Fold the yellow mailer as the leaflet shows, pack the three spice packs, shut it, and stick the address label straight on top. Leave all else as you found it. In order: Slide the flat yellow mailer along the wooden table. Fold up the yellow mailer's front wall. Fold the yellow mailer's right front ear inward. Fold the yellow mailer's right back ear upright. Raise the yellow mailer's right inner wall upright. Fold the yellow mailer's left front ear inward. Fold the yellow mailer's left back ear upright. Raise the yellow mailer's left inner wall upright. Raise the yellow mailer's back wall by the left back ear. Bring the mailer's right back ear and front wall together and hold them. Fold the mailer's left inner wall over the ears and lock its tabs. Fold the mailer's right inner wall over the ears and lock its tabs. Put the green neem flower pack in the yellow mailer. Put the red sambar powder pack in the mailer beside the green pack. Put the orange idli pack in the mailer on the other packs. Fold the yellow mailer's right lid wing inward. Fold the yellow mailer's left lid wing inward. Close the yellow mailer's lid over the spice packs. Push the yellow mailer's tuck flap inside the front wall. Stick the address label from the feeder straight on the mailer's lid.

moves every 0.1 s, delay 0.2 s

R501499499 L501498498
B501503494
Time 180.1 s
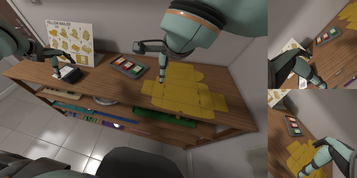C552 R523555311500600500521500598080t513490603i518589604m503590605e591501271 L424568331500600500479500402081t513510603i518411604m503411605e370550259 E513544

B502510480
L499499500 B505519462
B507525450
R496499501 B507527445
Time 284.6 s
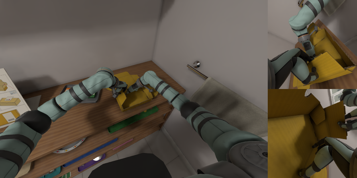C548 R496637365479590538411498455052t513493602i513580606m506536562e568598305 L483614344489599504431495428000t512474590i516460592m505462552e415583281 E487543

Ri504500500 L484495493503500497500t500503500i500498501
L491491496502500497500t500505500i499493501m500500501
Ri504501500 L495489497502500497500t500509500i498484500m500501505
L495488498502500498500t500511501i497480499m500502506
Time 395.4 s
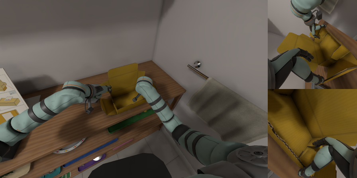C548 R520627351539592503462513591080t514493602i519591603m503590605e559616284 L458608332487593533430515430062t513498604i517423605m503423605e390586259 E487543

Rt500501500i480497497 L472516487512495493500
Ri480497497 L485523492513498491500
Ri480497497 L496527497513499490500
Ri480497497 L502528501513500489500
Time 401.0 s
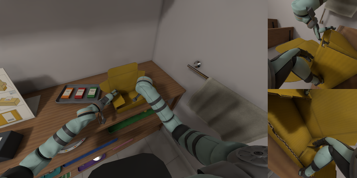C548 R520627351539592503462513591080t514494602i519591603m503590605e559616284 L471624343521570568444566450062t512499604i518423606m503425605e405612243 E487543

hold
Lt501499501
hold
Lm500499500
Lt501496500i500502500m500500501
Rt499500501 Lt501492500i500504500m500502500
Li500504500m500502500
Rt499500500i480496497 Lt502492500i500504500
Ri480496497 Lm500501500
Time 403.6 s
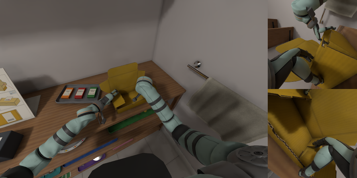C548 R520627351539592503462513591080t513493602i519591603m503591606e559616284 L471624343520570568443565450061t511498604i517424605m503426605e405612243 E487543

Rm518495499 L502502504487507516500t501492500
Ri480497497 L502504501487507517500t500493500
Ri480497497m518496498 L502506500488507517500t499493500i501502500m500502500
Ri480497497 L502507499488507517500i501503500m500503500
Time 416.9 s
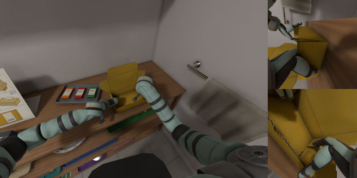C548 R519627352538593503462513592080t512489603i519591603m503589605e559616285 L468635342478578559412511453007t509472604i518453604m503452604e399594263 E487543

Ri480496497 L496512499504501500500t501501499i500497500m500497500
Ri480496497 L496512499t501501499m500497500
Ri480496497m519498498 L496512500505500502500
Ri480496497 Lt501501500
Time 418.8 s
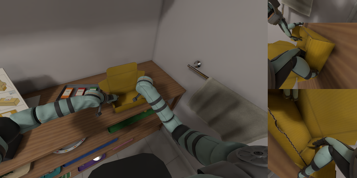C548 R519627351538593503462513591080t512490603i519591604m503590605e559616283 L467633342480590538410499456018t510477604i518447604m503445604e398579272 E487543

Ri480497497 L500496500t501501500i500498500m500499500
Ri480497497 L500497499498500500500
hold
L500499499t501500500i500499501
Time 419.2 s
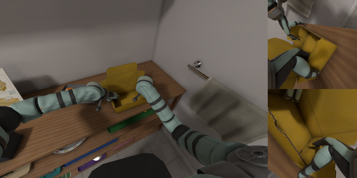C548 R519627351538593503462513591080t512490603i519591603m503590605e559616283 L467632342479595525410491457021t511478604i518445604m503444605e401571277 E487543

R500499499500500501500 Lt501496500i500501501m500503500
R501499500498503507500e505498502 Lt501495500i500503500m500504500
R501499500496505512500i480497496 Li500505500m500504500
R502498499495505515500e508500500 Lt500501500i500505500m500504500
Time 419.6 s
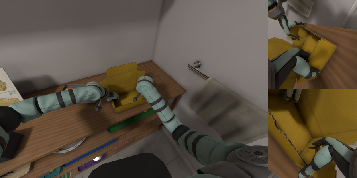C548 R519627351535594502462512592080t512490603i519591604m504590605e559617283 L467633342479595524410491457019t512477604i518444605m503445605e401571277 E487543

R502499499495505516500i480498496m516497498 Li500504500m500504500
R501499500496505515500m515497498 Li500505500m500504500
R501496499496505513500m515497498 Li500505500m500504500
R502488497i481500495m514497498 Li500505500m500504500
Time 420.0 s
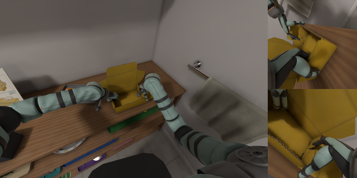C548 R519627351511599492467511594080t512490603i518589604m508590605e562617283 L467633342479595524410491457014t512477604i518450605m503450605e401571277 E487543

R502480495i481501495m513498499e497497506 Li500505500m500505500
R501476495500500500500i481501495e502493511 Li500500499m500505500
R502475495i481502495m512498500e504492512 Lt501496500i500503499m500500499
R502475495i481502494m512499500e499493510 Lt502479493i499512494m501504497
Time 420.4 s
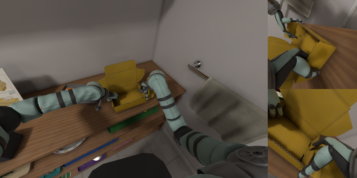C548 R519621349502599489469511594080t512490603i518589604m507589604e561617282 L468632342479595524410492457010t512477604i518455606m503455605e401571277 E487543

R501478496501497500500i481503494m512499500 Lt504465483i498522488m501510493
R497486498505487501500i481504494m512499500 Lt505462477i497528482m501515491
R495492499508478502500i481504493m511499500 Lt505465479
R494494499508474502500i483504494m512499500
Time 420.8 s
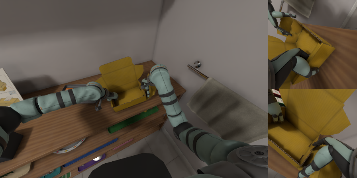C548 R520613348503600491464510593080t512490603i517589604m505590605e561614287 L468632342480595525410493457005t513472603i518455605m504454605e401571277 E487543

R493494499508473502500i483502494
R493494499509473503500i486502495e509499500
R492494499508473503500i487501496e506499500
R492494500507472502500i490499497m517504498e504497504
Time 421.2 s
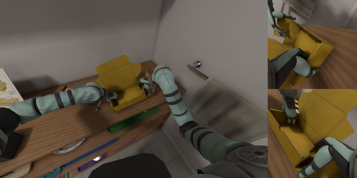C548 R517611349504600504432500574080t512490603i513593602m500587606e568613287 L468632342482595526410495458005t514472603i518455605m504454604e400572276 E487543

R494496502507472500500i503498501m502502499e503495506
R494497503506473499500i506497502m498502500e502493509
R494497504506473499500i506497502m497502500e500490512
R494497505505473498500e498489514
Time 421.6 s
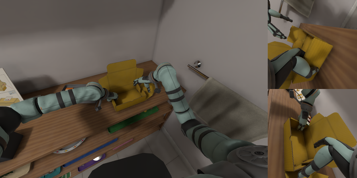C548 R514610350499599515408493539080t512490603i513591603m506588605e570612289 L467633342480595525410492457003t514471603i518456605m504456604e401572277 E487543

R494496505505474498500e496487516
R494496505505474497500e494486517
R494496504504477497500
R496497502502487499500
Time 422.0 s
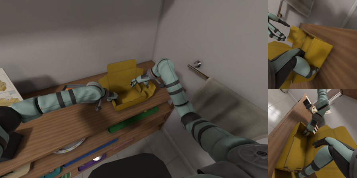C548 R511609353494597521400494498080t512490603i518589604m503590606e570607295 L468633342479595524410491457003t514471603i518456605m504456604e401571277 E487543

Rm501500500 Lt503466481i497528482m501513493
hold
hold
hold
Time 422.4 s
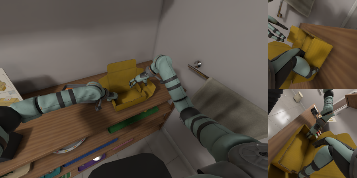C548 R510608354492597523402496481080t512490603i518589604m503590606e569603299 L468632342479595524410492457003t513471603i518456605m503456604e401571277 E487543

hold
R501499498
hold
hold
R508496517503499501500t500503501i500499500m500499499 L500499499
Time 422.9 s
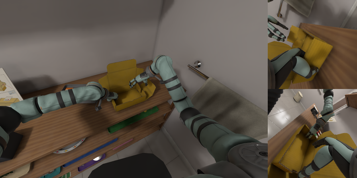C548 R510608354492597523402496482080t512490603i518589604m504590606e569603298 L468632342479595524410492457003t513471603i518456605m502456605e401571277 E487543

R517494533505499503500t500510502i499494501m500493500 L500500499
R524496529505505505500i500488501m500488500
R530498521505512506500i500493500m500489500e506505493 L500500499
R532499515504515506500t500504500i500495500m500495500e507509489 L501500498
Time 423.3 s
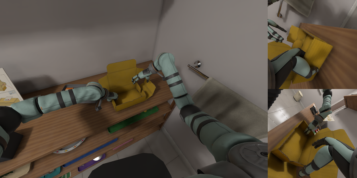C548 R515607363488596527402493481077t512495604i518585605m504585605e569601301 L468633342479595524410492457003t513471603i518456605m502456605e401571277 E487543

R531500513504515506500i500498500m500498500e507509489 L501500498t503466481i497528481m502513491
R531500513504516506500t500502499e507509490 L500500498
R530501514504516506500t500502500i500496500m500498500e505509490 L499500499
R527506512504514508500t501513500i500490500m500494499 L499500499
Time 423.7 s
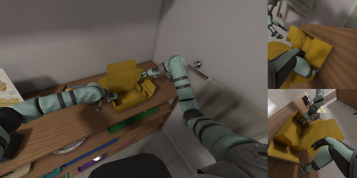C548 R528608371486593535401484502064t513501605i518577605m504577605e572604297 L467634342479595524410492457003t513472603i518456605m503456604e401572277 E487543

R523511510504511510500t500501500i500501500m500499500 L500500499
R515517506504506513500t500498500i500503500m500501500 L500500499
R507523502504503515500i500505500 L500500499
R500527499504502516500 L500500498
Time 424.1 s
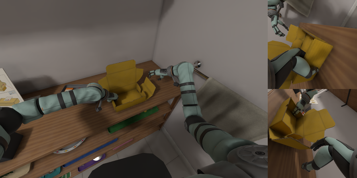C548 R539612377480588542407469519054t513507605i518573606m504574605e574609291 L467634342479595524410492457003t513472603i518456605m504456604e401572277 E487543

R497525497504501515500 L500500498
R497515497503500509500 L500500499
hold
hold
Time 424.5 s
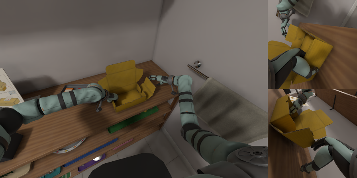C548 R539623377461579547417448519061t513503605i518576606m504576605e570615285 L467635342479595524410492457003t513472603i518456605m504456604e401573277 E487543

hold
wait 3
R499497499
hold
R500498499
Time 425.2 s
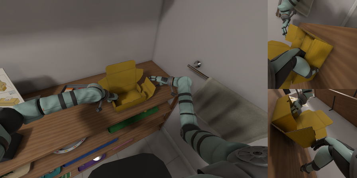C548 R539623377461579548417447519061t513503605i518576606m504576605e569615284 L468635342479595524410492457003t513472603i518456605m504456604e401573277 E487543

hold
R498498498500500501500
R491497492502501507500
R484496486503502513500
R479494485504501515500e491511482
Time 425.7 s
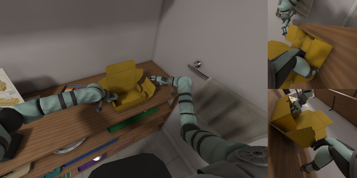C548 R538623377460578548417447519061t513503605i518576606m504576605e569615284 L468635342479595524410492457003t513472603i518456605m504456604e401573277 E487543

R475494486504500515500e499509484
R473496487503495512500e505504492 Li497529480m500512492
R473497489502490508500e504498502
R477499492501486504500
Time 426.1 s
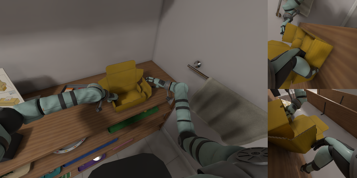C548 R529621372446566552431430517061t513503605i518576606m504576605e566620276 L468635342480595524410492457003t513472603i518456605m504456604e401573277 E487543

R479501493500483500500
R481502494500483496500
R483502495500484493500
R484503495500485492500
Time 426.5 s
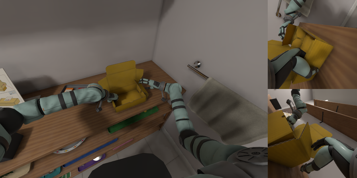C548 R518621367432561541434425503061t513503605i518576606m504576605e567618280 L468635342479595524410492457003t513472603i518457605m504456604e401573277 E487543

R485502495501486491500
R491500497501492494500
hold
hold
